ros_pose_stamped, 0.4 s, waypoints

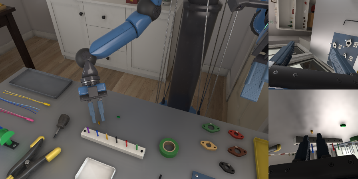R 457 -337 28, 62 35 -71, -49 87 0, 20. L 584 33 358, 77 -28 -58, -56 14 -81, 94. Camera 854 -123 557, -73 -15 -67, -21 98 0
right_pose: {position: {x: 0.4574, y: -0.3374, z: 0.0281}, orientation: {x: -0.233, y: 0.894, z: 0.096, w: 0.371}}
right_gripper: {position: 0.0203}
left_pose: {position: {x: 0.5843, y: 0.0327, z: 0.3580}, orientation: {x: -0.533, y: 0.711, z: -0.385, w: 0.252}}
left_gripper: {position: 0.0940}

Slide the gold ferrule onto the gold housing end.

right_pose: {position: {x: 0.4580, y: -0.3370, z: 0.0177}, orientation: {x: -0.227, y: 0.895, z: 0.094, w: 0.372}}
right_gripper: {position: 0.0133}
